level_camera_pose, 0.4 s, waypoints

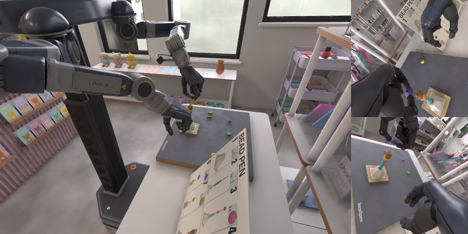R -10 409 498, 0 100 0, 90 0 44, 30, tips 15 24 125, 24 69 125, 6 69 125, -10 40 66, -21 39 60. L 52 382 679, 0 100 -1, -62 1 79, 7, tips 17 -31 106, 18 -62 107, 6 -43 70, -10 -41 62, -21 -39 56. Base. Camera 577, -2 58 82, 100 4 0
R497602375500600500590500544030t500500500i500500500m500500500r500500500l500500500 L513595420500600499438501579007t500500500i500500500m500500500r500500500l500500500 B500500500

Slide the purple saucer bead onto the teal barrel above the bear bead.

R497602375500600500590500544029i500500501m500499500r499500499l500499500 L513599419502600498438503579006t500499500i500502499
